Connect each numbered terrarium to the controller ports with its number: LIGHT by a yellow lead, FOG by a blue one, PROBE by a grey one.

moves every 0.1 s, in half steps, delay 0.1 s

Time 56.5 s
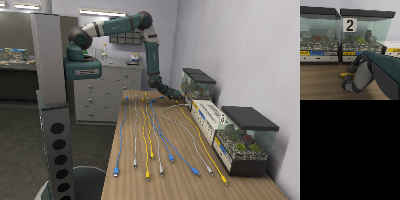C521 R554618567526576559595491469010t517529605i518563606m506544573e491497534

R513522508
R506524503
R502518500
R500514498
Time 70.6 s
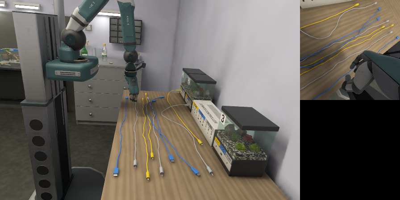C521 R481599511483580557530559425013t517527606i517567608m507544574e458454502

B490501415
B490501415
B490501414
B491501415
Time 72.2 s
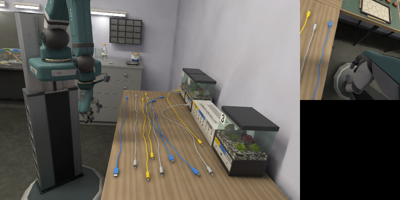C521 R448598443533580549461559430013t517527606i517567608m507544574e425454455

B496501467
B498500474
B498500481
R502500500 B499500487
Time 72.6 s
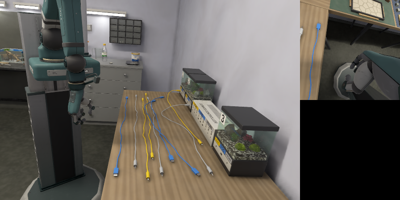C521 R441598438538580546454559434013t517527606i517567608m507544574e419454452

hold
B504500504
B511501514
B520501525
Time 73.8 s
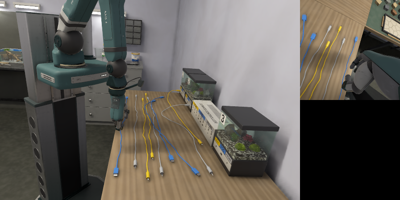C521 R485598434521580556479559422013t517527606i517567608m507544574e455453440

B563505580
B561505578
B559504573
B555504569
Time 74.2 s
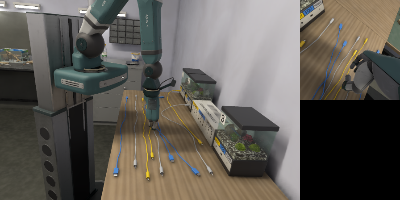C521 R516598441507580559498559419013t517527606i517567608m507544574e486453440

B551504564
B545503557
B538502546
B530502536
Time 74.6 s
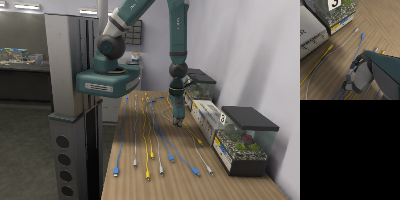C521 R539598451496580559513559420013t517527606i517567608m507544574e510453445

B522501526
B513501514
R499500498500502500500
hold
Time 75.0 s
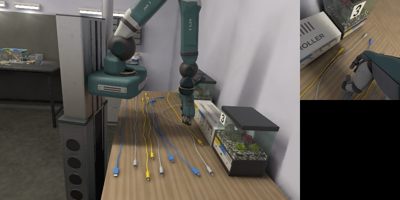C521 R547598455492581559518559421013t517527606i517567608m507544574e521453448

hold
hold
hold
hold
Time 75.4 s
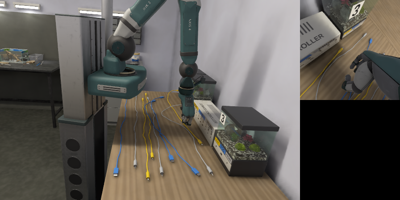C521 R547599455492580559517559421013t517527606i517567608m507544574e521454448

hold
hold
B500500500 E503500
E516499
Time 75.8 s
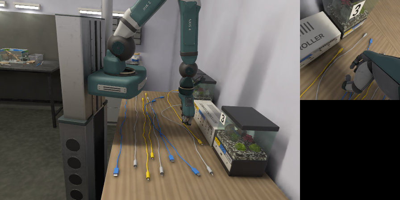C521 R547598455492580559518559421013t517527606i517567608m507544574e521454448

E539498
E569496
E599494
E625492
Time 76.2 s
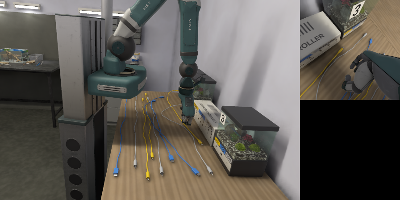C521 R547598455492580559518559421013t517527606i517567608m507544574e521454448

E646491
E660490
E665490
E662490
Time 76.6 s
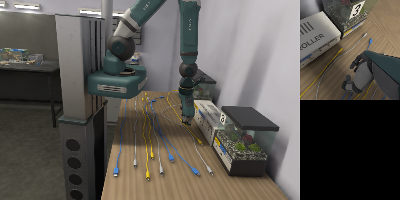C521 R547598455492580559517559421013t517527606i517567608m507544574e521454448

E651490
E633491
E607493
E577495
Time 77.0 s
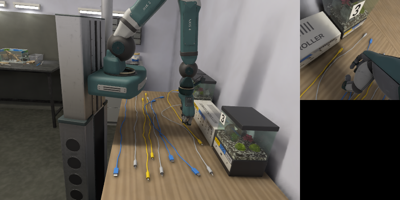C521 R547598455492580559517559421013t517527606i517567608m507544574e521454448

E544498
hold
hold
hold
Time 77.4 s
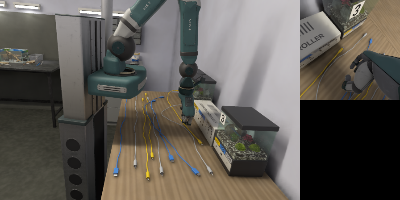C521 R547598455492580559517559421013t517527606i517567608m507544574e521454448

hold
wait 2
R501502511499492498500t500498500i500502500
R502502524500480496500
R502504545498464492500
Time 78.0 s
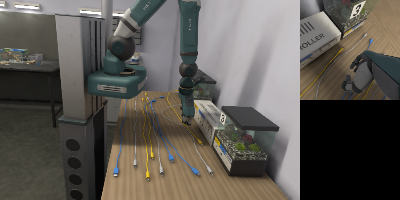C521 R547599456491581559519559422013t517527606i517567608m507544574e522454449

R503508560497450490500
R501510572498442488500
R499508576498438488500
R494508579498438488500
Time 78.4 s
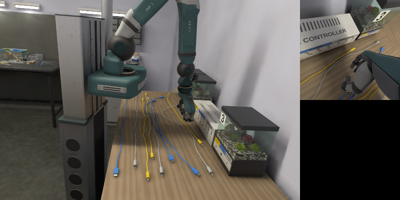C521 R547600467478582552548556432016t517525606i517569608m507544574e523455456

R490508581497438486500
R487508580498438485500
R486508581498438485500
R485508584498438485500
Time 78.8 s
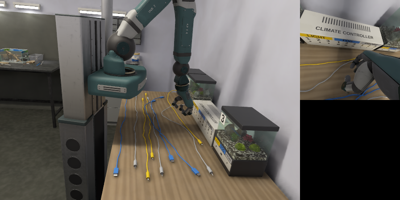C521 R544602483465586537579548461016t517525606i517569608m507544574e523457467

R486508586497438483500
R488506586497438483500
R488502586497438483500
R488502589499440482500
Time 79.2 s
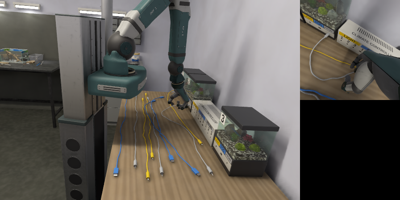C521 R542604499463591517593537501016t517525606i517569608m507544574e522459479

R486502590498440480500
R484502591498440480500
R483500594499440478500
R483502594499440478500
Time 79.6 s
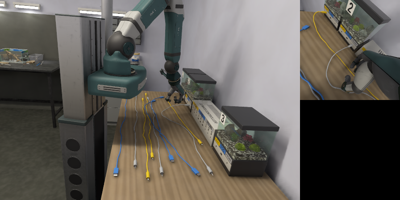C521 R540605516472596500587525542016t517525606i517569608m507544574e517461489

R482502595498440476500
R482502595500442475500
R480502596501442472500
R481504598501442472500
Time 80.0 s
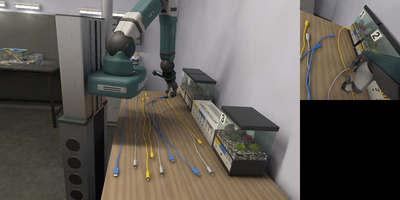C521 R537605535492599491564513576016t517525606i517569608m507544574e512464499

R479506598500444470500
R480512600501446470500
R480520600502446467500
R479528603503446464500
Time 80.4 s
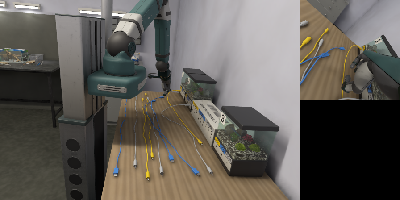C521 R535607556517598492529503596016t517525606i517569608m507544574e507470509

R479532603503448464500
R480534600503452464500
R481532593504456466500
R484524571503468473500
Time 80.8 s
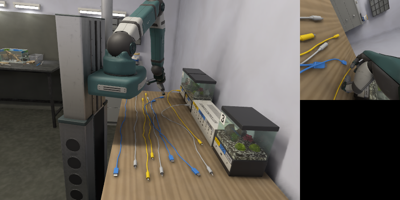C521 R532613578543590505490499600016t517525606i517569608m507544574e503481520

R490516544504480482500
R494508522501490490500
R497504506501496497500
hold
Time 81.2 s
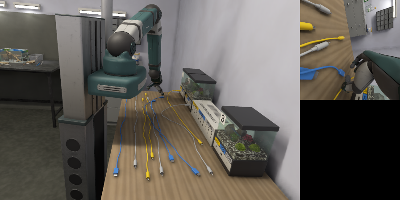C521 R530617589554583515473500596016t517525606i517569608m507544574e501489525

hold
R503510501
R506524503
R508530502500500500500
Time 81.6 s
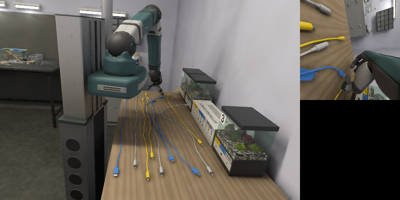C521 R530617590554583515473500596016t517525606i517569608m507544574e501490525

R505528502
R502524499
R502518499
R500512500
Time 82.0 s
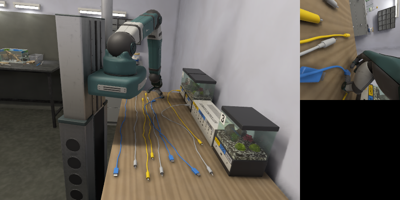C521 R531623590555582515473500596016t517525606i517569608m507544574e502495527

hold
R499504498500500500500
hold
hold
Rt501505500i500496501
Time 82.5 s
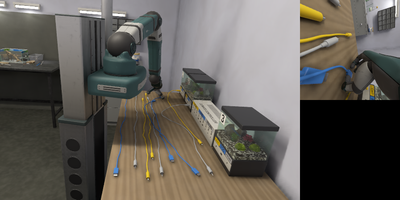C521 R531625590555582515473500596016t517525606i517568607m507544574e503496527

hold
hold
Ri501495500
hold
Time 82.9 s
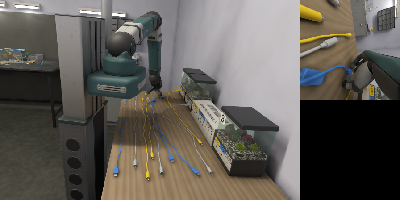C521 R531625590555582515473500596010t517530606i517566608m507544574e502496527

Rt500497500i501495500
Rt500496500i501495500
hold
Ri500495500
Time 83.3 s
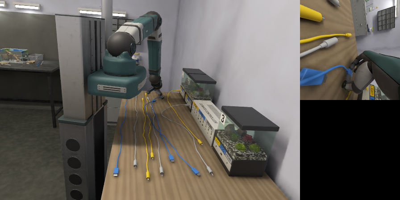C521 R531625590555582515473500596010t517528606i518561607m507544574e502496527

hold
Ri500496501
Ri500500501
Rt501509497i502493496m500500499
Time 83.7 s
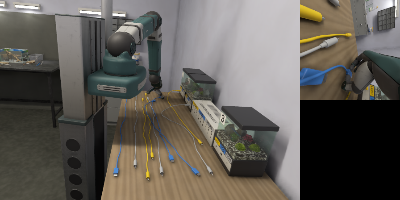C521 R531625590555582515473500596010t517526606i518558607m507544574e502496527

Rt501519492i503485490m500500497
Rt503525488i505479485
Ri504480486m500500497
R501504497t503523487i504478485m500500497
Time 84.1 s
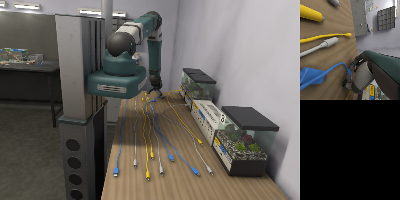C521 R531625590555582515473500596005t517531606i519558607m507544571e502496527

Ri505477484m500500497
Rm500500497
hold
Rt503522485m500500497
R502500499
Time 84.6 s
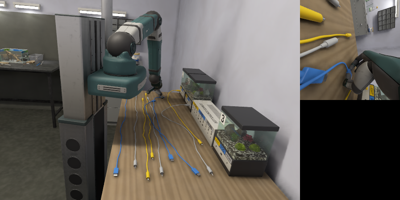C521 R531624590555582515473500596004t518532607i519558608m507544568e502496527

R502492499
R511476503500502500500i505476481m500500497
R525460509501506502500t501518488i505479485
R547456515502510503500t500514490i504482488m500500497
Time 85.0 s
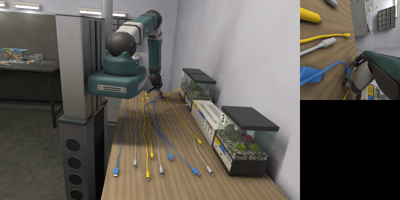C521 R532622590555582515474500596004t519532607i518558609m507544565e502494526

R573460524500516504500t499510493i503485491m500501498
R589474528501518506500t499508494i503487492
R594492530501518506500
R582506523500516504500t499511492i503485490m500501500
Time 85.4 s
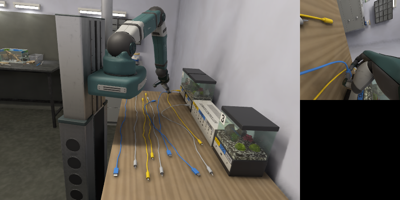C521 R546614595553584510484499599004t519532607i518558609m507545562e507491523

R557510516502512503500t500514491i504483488
R533508509t500516489i504481486m500500501
R515504503t500516490i503481487
Rt500511492i503484490m500500499
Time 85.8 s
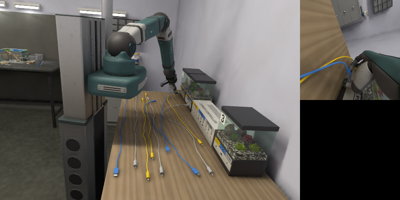C521 R558616599551586506492498600005t519532607i519558609m507545562e512497523

R500500500t499508494i502487492m500500499
hold
Rm500500501
hold
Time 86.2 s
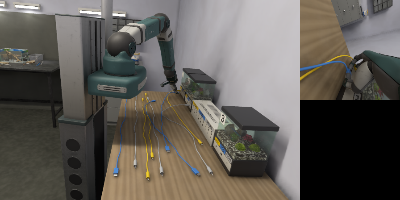C521 R559616599551586506492498600004t518532607i522558609m507545562e513498523

hold
hold
R504500500505502497500
R508498498511502496500
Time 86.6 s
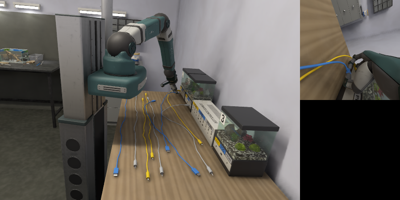C521 R559616599551586506492498600004t517532607i524558609m507545563e513498523

R510498497513504495500t501508495
R508498498513502495500
R506498499507502496500
R504500500
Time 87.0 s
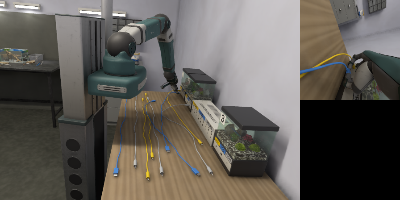C521 R561616599554583511494490599004t517532607i524558609m507545563e514499523

hold
R502500499t502508494
hold
hold
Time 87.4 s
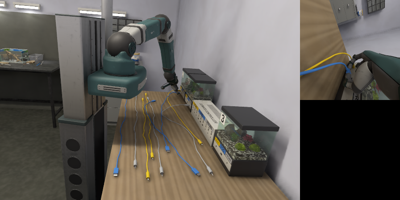C521 R561616599555583513494488599004t518532607i524558609m507545563e514499523

hold
R503498501491496500500
R505498502484494500500t503508495i498486491
R507498501
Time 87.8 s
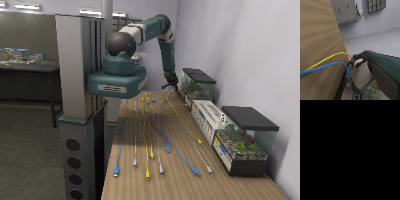C521 R562616599555583511493491599004t518533607i524558609m507545563e514499523

R509500500496500500500
R509500500i502488493
R510498501500502500500
R507500501
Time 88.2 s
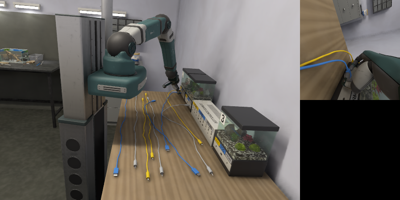C521 R563616599555583508492496600005t521532607i518558608m507545563e514499523

R509500500t498511493i503486491
Rt498514492i504483489
Rt498516490i504481487
Rt498518488i504479485
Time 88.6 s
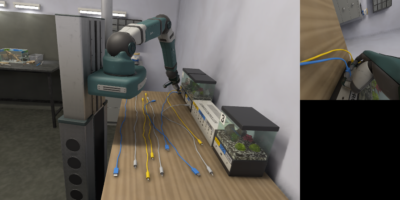C521 R564616599555583507493496600005t522532607i519558608m507545563e515499522

Rt499521487i506478484
Rt499522486i505477482
hold
hold
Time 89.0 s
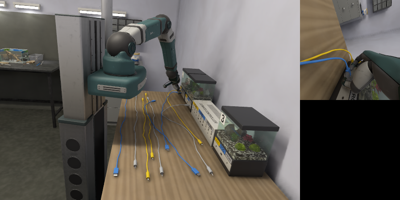C521 R564616599555583507493496600005t522532607i518558608m507545563e515499522

hold
hold
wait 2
R503502501504502500500
R505502502511504499500t497522485
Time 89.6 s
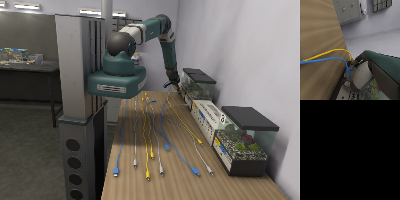C521 R564616599555583507493496600005t522532607i518558608m507545563e515499522

R507502501511504499500
R507502501508502498500
R507502501497500499500
R508502502486496503500
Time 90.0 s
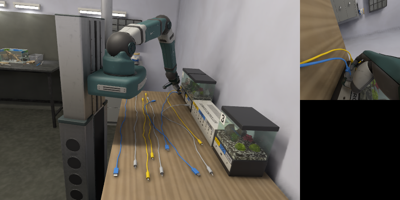C521 R565616599556582511495490599005t522532607i518558608m507545563e515500522

R510500501480494504500
R509500500480494504500
R509500500492498502500
R510500501504502500500
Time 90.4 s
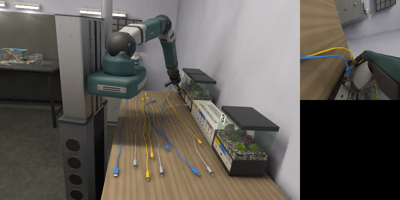C521 R566616599554584503491502600004t522532607i519558608m507545563e515500522

R513500502516506496500
R514500504520508496500
R517500502511506499500t499522485i505477483
R513502502498500501500
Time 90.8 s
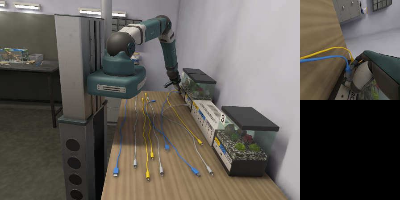C521 R566616599555583508494494600004t522532607i518558608m507545563e516500522

R507502501496498500500
R497504502
R495504503498498501500
R497504502
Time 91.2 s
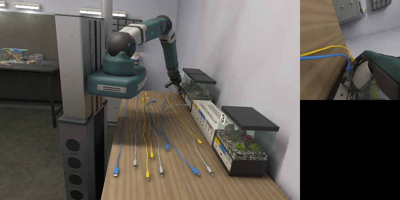C521 R567616599555583507494495600004t523532607i518558608m507545563e516500522

hold
hold
R488502500500498500500
R481500499t498521486i505478484
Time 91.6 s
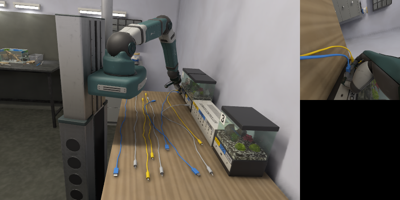C521 R567616599555584507494496600004t523532607i518558608m507545563e516500522

R478498498500498500500t497517489i504481487m500500499
R480500497500498500500t496513491i503485490m500501498
R487500498500498500500t496509494i502488493
R496500500m499500500
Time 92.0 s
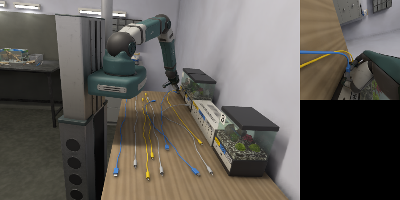C521 R563616599554584508492496600004t522532607i519558609m507545562e514499523

Rm500499501
hold
hold
hold
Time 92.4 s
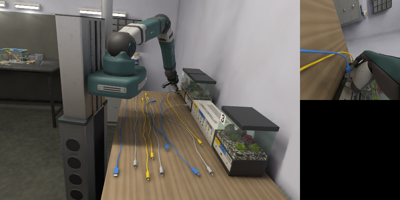C521 R562616599554583508491496600005t520532607i518558609m506545562e514499523

hold
R492500498500498500500
R482500492501496497500
R469502476500490491500
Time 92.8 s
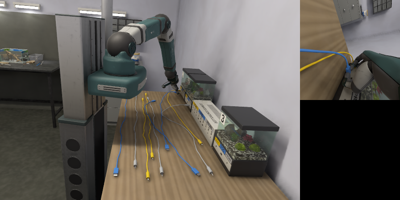C521 R561616599555583508491496600005t520532607i518558609m507545562e514499523

R462506460500486484500
R457512444501482477500
R461518437500482475500
R472526449498486480500t500510494i503486492m500500501
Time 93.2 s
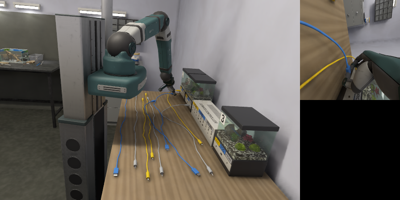C521 R554617591562577514481497598005t520532607i518558609m507545562e512496523

R485530469499492487500i503487492
R495524487501496493500t500509494
R499516494
R499508498
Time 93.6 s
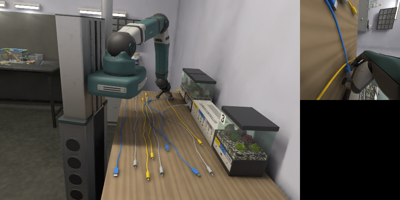C521 R550622584569570519474500597005t521532607i518558609m507545563e512499524

hold
R500500500
hold
Rt499507496i501490495
Rt500502499i501497499
